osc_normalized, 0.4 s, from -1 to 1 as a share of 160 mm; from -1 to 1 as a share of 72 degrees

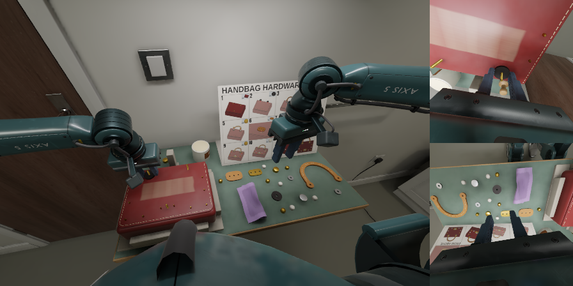R 353 -249 173, -1 0 -100, -18 98 0, 35. L 419 139 99, 21 0 -98, -1 100 0, 31. Base. Head -10 43. Camera 111 -15 482, 72 -13 -68, -18 -98 0

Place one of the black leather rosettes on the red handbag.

[0.000, 0.000, 0.000, 0.000, 0.000, 0.000, 0.36, 0.001, 0.001, 0.004, -0.006, 0.000, 0.000, 0.17, 0.000, 0.000, 0.000, 0.000, 0.000]
